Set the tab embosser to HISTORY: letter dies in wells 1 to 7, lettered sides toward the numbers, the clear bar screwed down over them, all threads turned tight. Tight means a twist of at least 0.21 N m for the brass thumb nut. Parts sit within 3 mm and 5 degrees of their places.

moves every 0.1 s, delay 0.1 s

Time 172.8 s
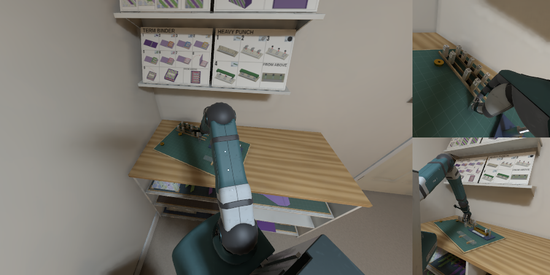C543 R488678437479598503510499600003t515535624i515561625m507544563e510566344 E470543

R498501500500489492500
R499501500500489492500
R499501500500490493500
R499501500500494496500
R500501500
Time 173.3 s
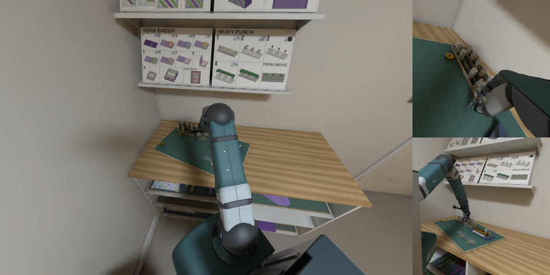C543 R487678437493600500491500600003t515535624i515561625m507544563e509567344 E470543

hold
hold
R501490500500500500500
R501478499
R505466498500501500500
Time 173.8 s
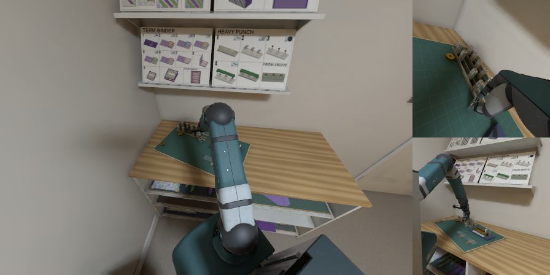C543 R487675437493600500490500600003t515535624i515561625m507544563e510566343 E470543

R510461497500502501500
R519460494500505501500
R529462490499507501500
R538470487499508501500
R545479485499510501500
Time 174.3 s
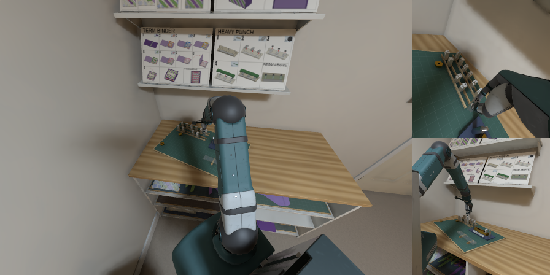C543 R497656433492600500498500600003t515535624i515561625m507544563e514555333 E470543

R549488484499511502500
R550493483499512502500
R551498483499512502500
R552502483500512501500
R551507484500512501500
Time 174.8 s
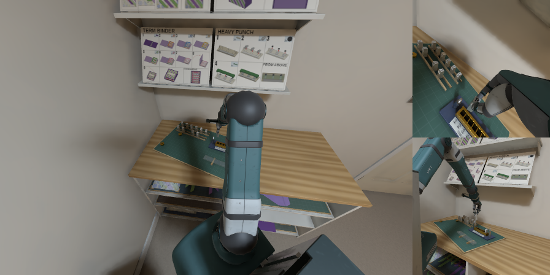C543 R522651425488599501519501598003t515535624i515561625m507544563e523548324 E470544

R549511484499512501500
R542518486499510501500
R534524489500508501500
R522527492500506500500
R513525496500503500500
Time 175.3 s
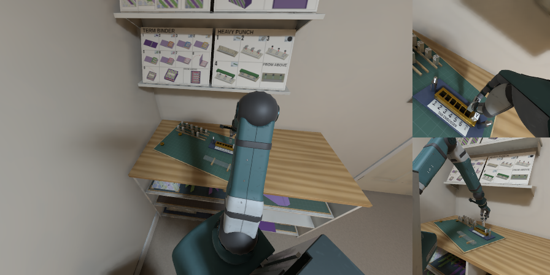C543 R542660418486599503537502593003t515535624i515561625m507544563e530548323 E470544

R506520498
R503513499
R502507499
R501502500
hold
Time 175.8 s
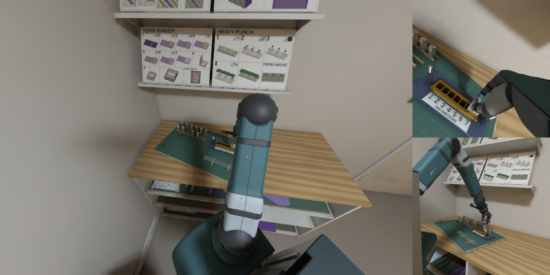C543 R544668417486599504538502592003t515535624i515561625m507544563e532551328 E470543

hold
R499501501501502501500
R499503501502503502500
R499505501
R499506501
R500509500
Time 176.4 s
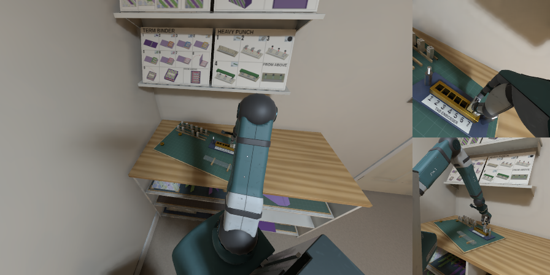C543 R544669417485599506540501591003t515535624i515561625m507544563e532552329 E470543

R502511499
R502511500501501500500
R502509500
R501506500
hold
